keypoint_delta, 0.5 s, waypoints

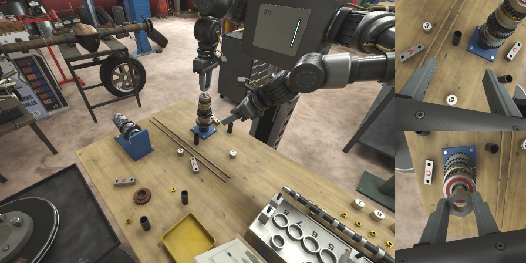R 35 365 698, -1 100 1, -62 0 -79, 31. L 121 404 536, -55 75 36, 55 0 84, 64. Base. Camera 618, 0 67 75, 100 0 0

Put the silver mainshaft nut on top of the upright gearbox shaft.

R500508500495501490509501509 L498500501501500499501500499 B500500500
